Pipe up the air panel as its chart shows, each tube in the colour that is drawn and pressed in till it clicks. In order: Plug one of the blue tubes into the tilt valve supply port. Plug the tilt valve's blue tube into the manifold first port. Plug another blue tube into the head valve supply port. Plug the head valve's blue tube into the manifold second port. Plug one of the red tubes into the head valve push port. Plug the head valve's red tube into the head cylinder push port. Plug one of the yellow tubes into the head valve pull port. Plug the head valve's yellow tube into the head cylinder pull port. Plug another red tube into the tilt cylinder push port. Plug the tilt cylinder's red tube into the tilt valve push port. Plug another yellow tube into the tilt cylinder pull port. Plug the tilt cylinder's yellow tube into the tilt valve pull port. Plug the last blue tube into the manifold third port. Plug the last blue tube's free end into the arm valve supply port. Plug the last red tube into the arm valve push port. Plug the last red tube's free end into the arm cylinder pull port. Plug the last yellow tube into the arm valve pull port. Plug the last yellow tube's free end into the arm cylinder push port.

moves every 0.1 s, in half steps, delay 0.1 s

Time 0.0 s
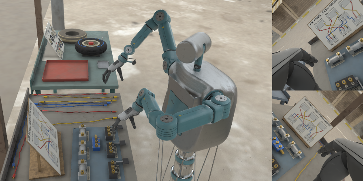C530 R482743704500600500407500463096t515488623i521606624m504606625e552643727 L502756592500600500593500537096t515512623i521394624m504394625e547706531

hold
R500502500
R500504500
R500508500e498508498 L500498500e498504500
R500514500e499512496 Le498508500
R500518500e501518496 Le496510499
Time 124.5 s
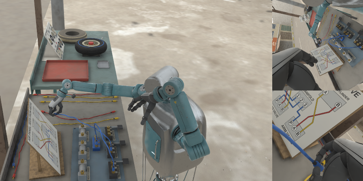C530 R388806691506600494420500440001t517536605i520558607m506545562e474770719 L514693531448581473538494408096t515512623i521394624m504394625e576711505

R516442493470498478500
R523452484470500476500
R532460474470500476500t501512494i503486491
R543472457470498476500t501508497i502490494m500501500
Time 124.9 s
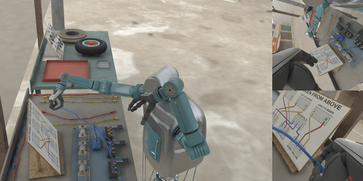C530 R393794687523593471421501439001t518536605i518558607m506545562e469763714 L514693531448581473538494408096t515512623i521394624m504394625e576711505

R551482447472498476500t500504499i501493496m500501499
R560492434472498476500t501506498i502492495e525538527
R566502423472498476500t501508497i502490494m500500501e531544530
R569512420476496479500t501511495i502489492
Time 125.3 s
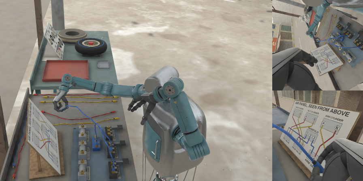C530 R405790674538580454422501438002t518535606i519558607m506546562e472768718 L514693531448581473538494408096t515512623i521394624m504394625e576711505

R567518419477496481500t502512494i503487491
R569520420479498482500t502514493i503486490
R573522420479498484500i503485490
R576524425479498484500t502516493i504484490
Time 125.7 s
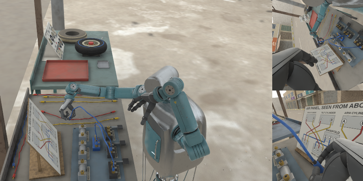C530 R420793657549566443423502436001t518535605i519558607m506545563e479778722 L514693531448581473538494408096t515512623i521394624m504394625e576711505

R580528432481498484500
R586530443482498486500e544530525
R592532457484496489500
R596534478490496490500
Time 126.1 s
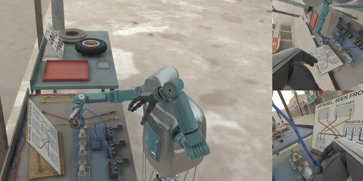C530 R439799643556553436425501434001t518536605i518558608m506545563e488786727 L514693531448581473538494408096t515512623i521394624m504394625e576711505

R593536496493498493500
R578540505495498495500
R560542506t501511495i503486491m500500499
R538540503496498497500t500507498i502490494
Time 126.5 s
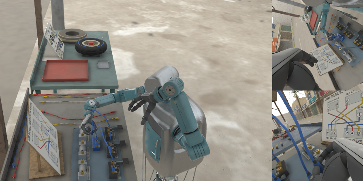C530 R457807642560547435426501433001t518536605i518558608m506545563e500788735 L514693531448581473538494408096t515512623i521394624m504394625e576711505

R522536502t500505499i502491495
R510522502
hold
hold
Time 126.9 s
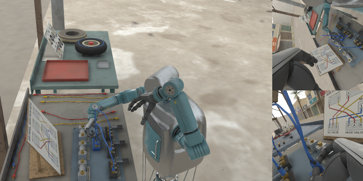C530 R461812642560545434426501433002t517534607i519558608m506545562e505791736 L514693531448581473538494408096t515512623i521394624m504394625e576711505

hold
hold
hold
hold
hold
